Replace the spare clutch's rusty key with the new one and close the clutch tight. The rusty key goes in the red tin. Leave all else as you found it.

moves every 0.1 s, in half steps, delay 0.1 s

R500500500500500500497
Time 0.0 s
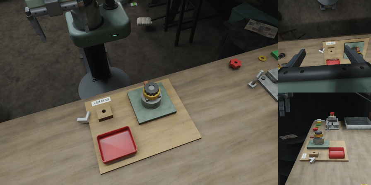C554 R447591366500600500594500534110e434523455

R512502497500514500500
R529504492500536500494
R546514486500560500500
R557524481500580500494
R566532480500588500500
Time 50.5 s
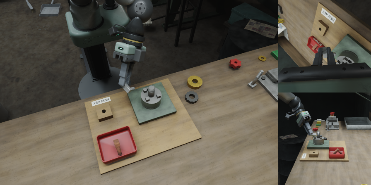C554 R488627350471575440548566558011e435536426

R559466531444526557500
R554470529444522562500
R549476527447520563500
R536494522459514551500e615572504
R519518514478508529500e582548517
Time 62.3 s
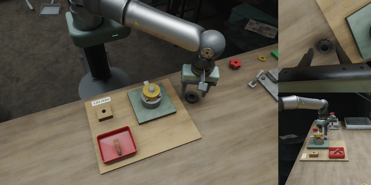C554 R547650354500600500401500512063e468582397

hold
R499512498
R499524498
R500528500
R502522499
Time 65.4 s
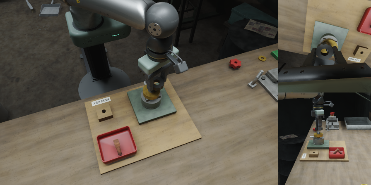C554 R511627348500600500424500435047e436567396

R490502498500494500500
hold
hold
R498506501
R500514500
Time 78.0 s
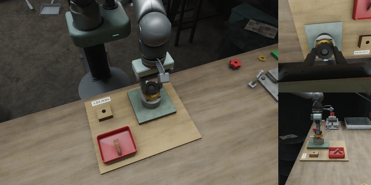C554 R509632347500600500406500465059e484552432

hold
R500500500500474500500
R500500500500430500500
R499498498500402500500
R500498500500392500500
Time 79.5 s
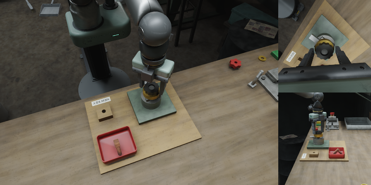C554 R509632347500600500594500467060e470547424

R500500500500392500500
R500500500500392500500
R497500499500392500500
R500500500500392500500
R501500502500392500500
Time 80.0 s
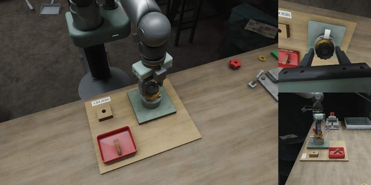C554 R509632347500600500576500565060e464547421

R500500500500394500500
R500500500500392500500
R500500500500392500500
R500500500500392500500
R500500500500392500500
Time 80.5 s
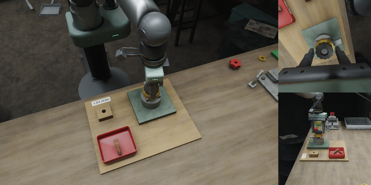C554 R509632347500600500482500598060e458547418

R500500500500392500500
R500500500500392500500
R500500500500392500500
R500500500500392500500
R499500498500392500500
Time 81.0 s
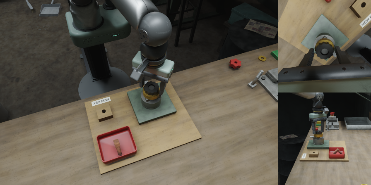C554 R509632347500600500406500533060e452549413

R500502500499392498500
R500500500499416498500
R500500500500462500500
hold
R500500500500500500500
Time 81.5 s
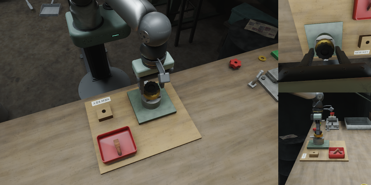C554 R509632347500600500406500465060e448551410

R498500501500500500460
R500500500500500500460
R500500500500500500460
R500500500500500500490
R500500500500526500490
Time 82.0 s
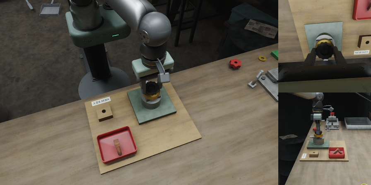C554 R509632347500600500406500465047e448551410

R500500500500570500490
R500500500500598500500
R500500500500606500500
R500500500500610500500
R500500500500610500500
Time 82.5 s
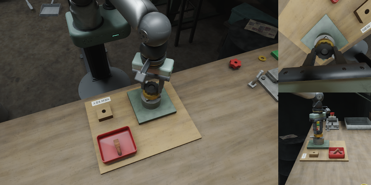C554 R509632347500600500408500540047e451549413

R500500500500608500500
R500500500500608500500
R500500500500608500500
R498500501500608500500
R498500501500608500500
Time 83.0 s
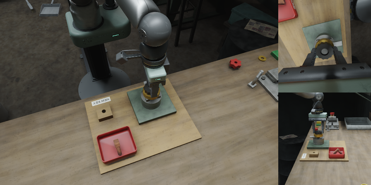C554 R509632347500600500489500599047e457547417

R498500501500608500500
R498500501500608500500
R498500501500608500500
R498500501500608500500
R499500503500608500500
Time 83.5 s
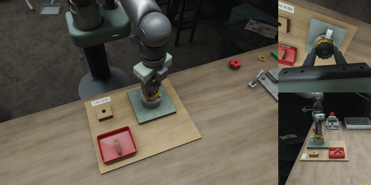C554 R509632347500600500581500559047e463547421

R499500503500608500500
R499500503500608500500
R501500502500608500500
R501500502500608500500
R501500502500608500500
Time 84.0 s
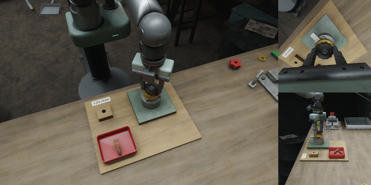C554 R509632347500600500592500460047e469547424

R501500502500608500500
R501500502500608500500
R501500502500608500500
R501500502500608500500
R503500501500610500500
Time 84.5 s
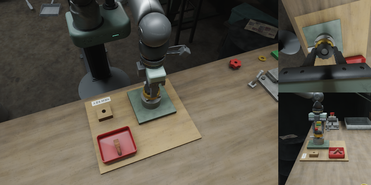C554 R509632347500600500511500401047e475549427

R503500501500608500500
R502500499500608500500
R502500499500608500500
R502500499500608500500
R502500499500584500500
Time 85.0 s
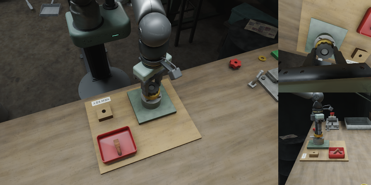C554 R509632347500600500419500441047e482551431

R502500499500540500500
hold
hold
R500500500500498500513
hold
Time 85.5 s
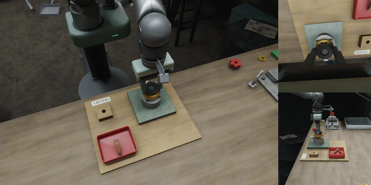C554 R509632347500600500406500466048e484552432

hold
hold
R499500498500492500500
R500500500500454500500
R500500500500412500500
R500500500500394500500
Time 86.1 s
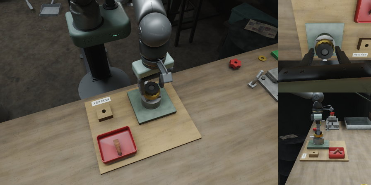C554 R509632347500600500413500451060e483552431

R500500500500392500500e482492493
R500500500500392500500
R500500500500392500500
R499500498500392500500
R500500500500392500500
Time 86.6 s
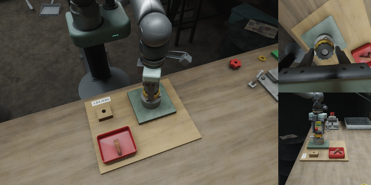C554 R509632347500600500497500400060e477549429

R500500500500392500500
R500500500502392499500
R500500500502392499500
R500500500500392500500
R500500500500392500500
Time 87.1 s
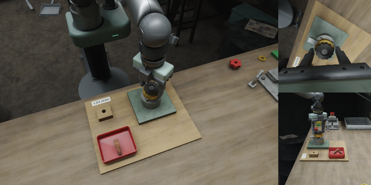C554 R509632347500600500585500448060e471548425

R500500500500392500500
R500500500500392500500
R500500500500392500500
R500500500500392500500
R500498500500392500500
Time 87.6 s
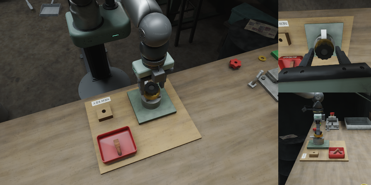C554 R509632347500600500588500548060e465547421

R500500500500392500500
R500500500500392500500
R500500500500392500500
R500500500500392500500
R500500500500392500500
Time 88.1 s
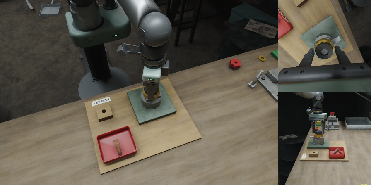C554 R509632347500600500502500600060e459547418

R500500500500392500500
R498502501500392500500
R500502500500392500500
R500500500500392500500
R500500500500392500500
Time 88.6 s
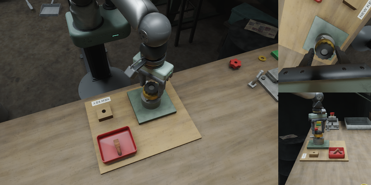C554 R509632347500600500415500552060e453549414

R500500500500392500500
R500500500500400500500
R499500498500440500500
R500500500500480500500
hold
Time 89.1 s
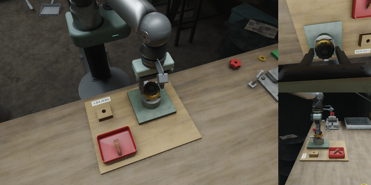C554 R509632347500600500406500467060e448551410

R500500500500500500460
R500500500500502500460
R500500500500502500460
R500500500502500499490
R500500500502508499490
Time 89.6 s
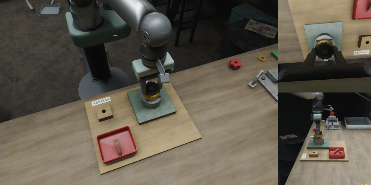C554 R509632347500600500406500465047e448551410

R500500500500546500490
R500500500500586500500
R500500500500604500500
R500500500500606500500
R500500500500606500500
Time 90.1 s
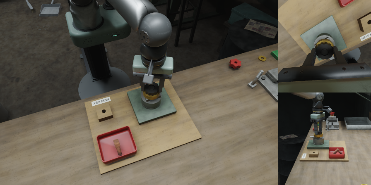C554 R509632347500600500402500520047e451550412

R500500500500608500500
R500500500500608500500
R500500500500608500500
R500500500500606500500
R500500500500606500500
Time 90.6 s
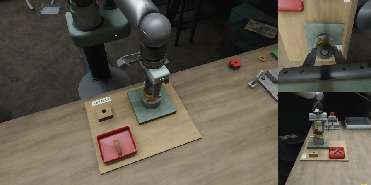C554 R509632347500600500467500594047e456548416

R500500500500608500500
R500500500500608500500
R500500500500608500500
R500500500501606502500
R500500500501606502500
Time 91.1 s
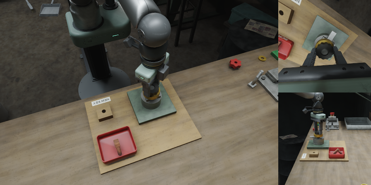C554 R509632347500600500565500576047e462547420

R500500500501606502500
R500500500500606500500
R500500500500608500500
R500500500501608502500
R500500500500606500500
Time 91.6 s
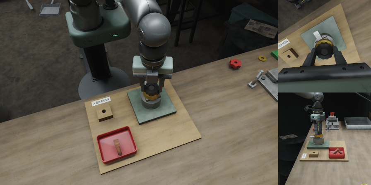C554 R509632347500600500599500484047e468547424

R500500500500606500500
R500500500500608500500
R500500500500608500500
R500500500500608500500
R500500500500606500500
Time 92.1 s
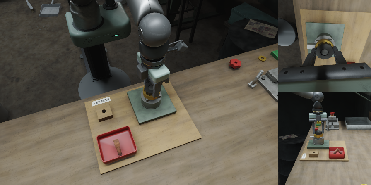C554 R509632347500600500536500407047e474548427

R500500500500606500500e530510513
R500500500500606500500
R500500500500604500500
R500500500500596500500
R500500500502584499500
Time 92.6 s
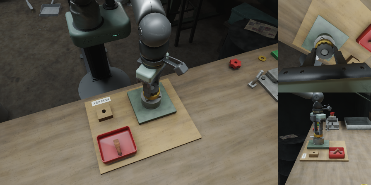C554 R509633347500600500439500421047e481551430

R500500500502566499500
R500500500500550500500
R500500500500532500500
hold
hold
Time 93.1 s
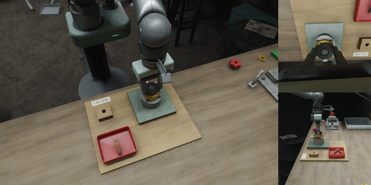C554 R509632347500600500408500462048e485553432

R501500502500508500526
hold
R500500500
hold
R500496500
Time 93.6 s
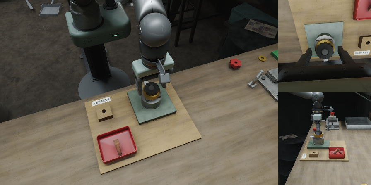C554 R509632347500600500406500465073e485553432

R500476500
R500448500e497492508
R500418500e499490512
R501404502e498490510
R498416501e497494503
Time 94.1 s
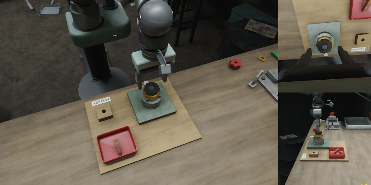C554 R509621347500600500406500466073e484551434

R500440500e498498501
R502470499e499500498
R500492500e501502497
hold
hold
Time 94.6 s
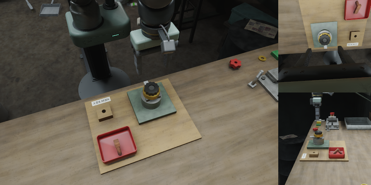C554 R509607347500600500406500466073e484550434

hold
hold
hold
hold
hold
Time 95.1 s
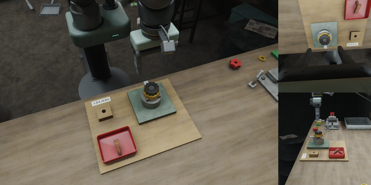C554 R509608347500600500406500465073e484550434

hold
hold
hold
hold
hold
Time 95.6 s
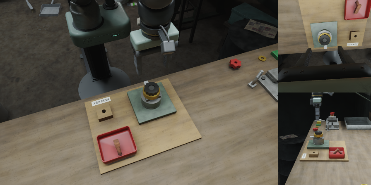C554 R509608347500600500406500466073e484550434

done
